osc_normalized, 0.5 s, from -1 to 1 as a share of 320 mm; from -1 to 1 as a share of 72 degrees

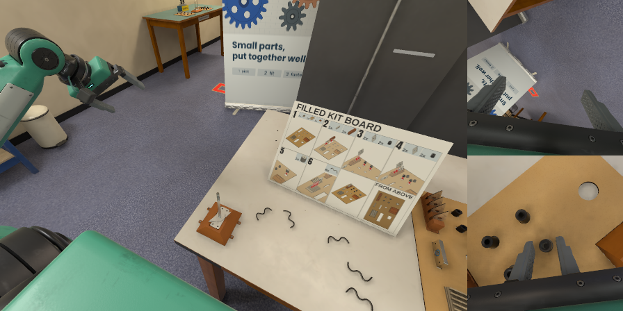R 674 -541 810, 45 -28 -85, -53 -85 0, 32. L 490 549 1096, 65 -6 -76, -53 67 -51, 110. Base. Camera 129 34 1384, 65 30 -70, 42 -91 0

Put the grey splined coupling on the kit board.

[-0.095, 0.144, 0.228, 0.142, 0.016, -0.106, 0.43, 0.000, 0.000, 0.000, 0.000, 0.000, 0.000, -1.00, 0.000, 0.000, 0.000]
